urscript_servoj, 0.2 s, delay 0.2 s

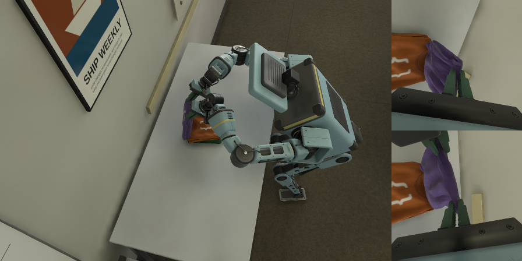R joints 132 24 -71 89 -118 78 -32, 686 -57 236, 68 25 -69, 71 0 70, 7. L joints 137 19 -78 87 60 -86 -25, 680 58 236, 70 -5 -71, 71 0 70, 7. Torso joints 251. Base. Camera 456 1067 1638, 11 -55 -83, -99 -4 -10
servoj([2.3001, 0.4130, -1.2423, 1.5474, -2.0532, 1.3532, -0.5569]) # right
rq_move(239) # right
servoj([2.3955, 0.3389, -1.3614, 1.5226, 1.0400, -1.4947, -0.4432]) # left
rq_move(238) # left
set_torso([0.251])
set_base([0.000, 0.000, 0.0000])

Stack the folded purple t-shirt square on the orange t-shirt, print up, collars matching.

servoj([2.2892, 0.4588, -1.2422, 1.7008, -2.0781, 1.3965, -0.4618]) # right
rq_move(240) # right
servoj([2.3845, 0.3862, -1.3547, 1.6801, 1.0194, -1.5453, -0.3503]) # left
rq_move(239) # left
set_base([0.000, 0.000, -0.0001])
